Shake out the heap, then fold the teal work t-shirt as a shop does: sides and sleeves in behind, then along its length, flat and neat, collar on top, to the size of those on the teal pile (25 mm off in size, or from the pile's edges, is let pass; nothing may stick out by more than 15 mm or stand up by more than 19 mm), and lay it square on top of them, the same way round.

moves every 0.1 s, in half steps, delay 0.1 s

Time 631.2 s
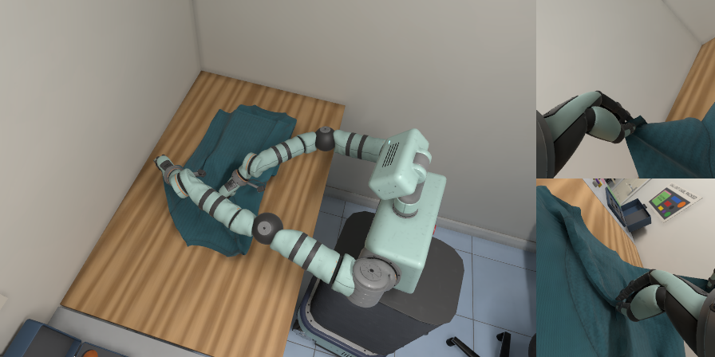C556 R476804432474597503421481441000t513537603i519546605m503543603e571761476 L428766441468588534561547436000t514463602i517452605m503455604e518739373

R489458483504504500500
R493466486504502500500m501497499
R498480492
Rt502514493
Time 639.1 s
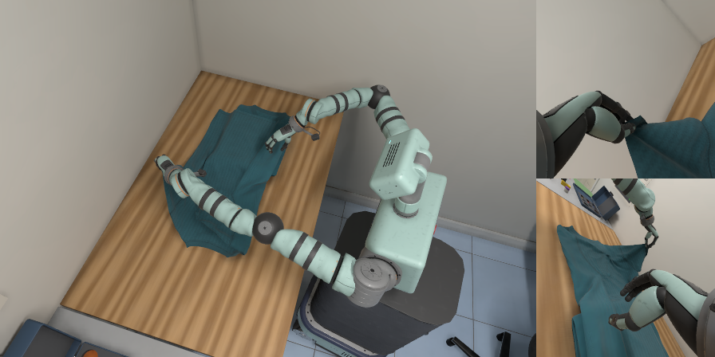C556 R527776474484599494407483469034t512516605i518563605m504563605e622743515 L428766441468588534561547436000t514463602i517452605m503455604e518739373

hold
L518488487498504501500
L537494480496508497500e455542397
L551498473496510495500e444556376
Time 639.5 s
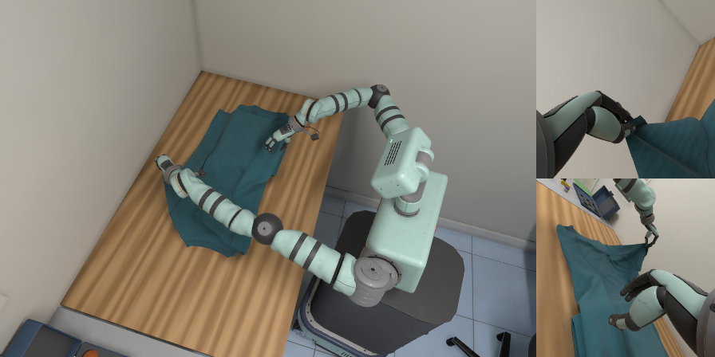C556 R527775474483598494407483469034t512516605i518563605m504563605e622742515 L431764441469589534559546434000t514463602i517452605m503455604e514741364

L550514467492510493500
L554488469492514493500
L572496465491518491500
L580504459489520492500
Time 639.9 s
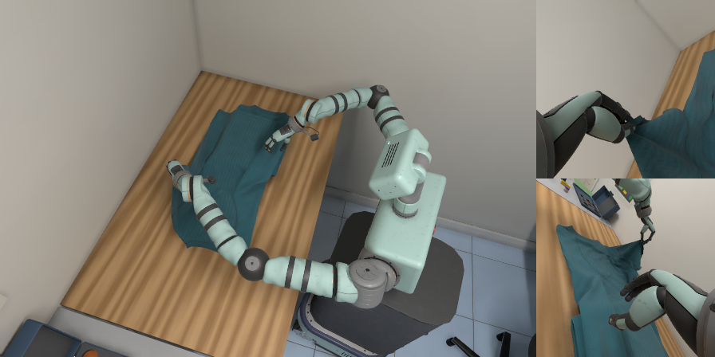C556 R526776473484599494407483469034t512516605i518563605m504563605e622743515 L441766435475592531555539427000t514463602i517452605m503455604e509746348

L579514457488522490500
L577520458488522490500
L576524461487522491500
L570536466487520491500
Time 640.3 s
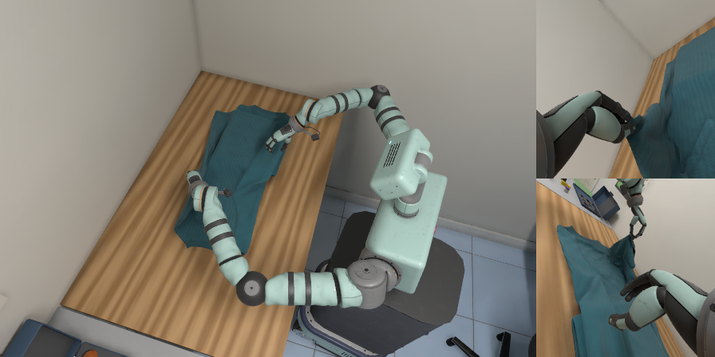C556 R526776473484599494407483469034t512516605i518563605m504563605e622743515 L460771425486596525544529415000t514463602i517452605m503455604e509749329

L566548470488520493500
L565552473488520493500
L561554475488518493500
L549550478488514494500
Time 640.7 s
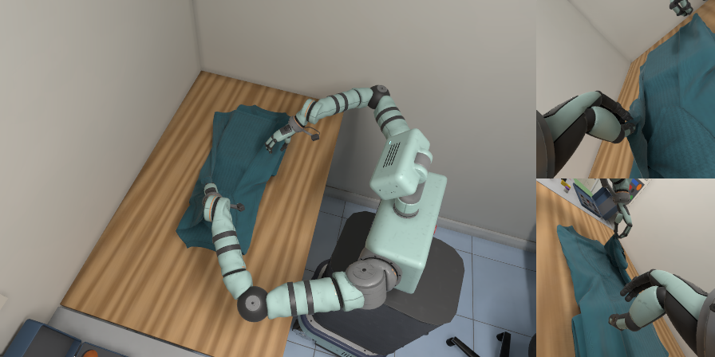C556 R527776473484599494407483469034t512516605i518563605m504563605e622743515 L474782419493598517532519407000t514463602i517452605m503455604e510753321

L537546484492512497500
R502496499 L532544489495510498500
L532544489494508496500e503514492
L531542487494508496500
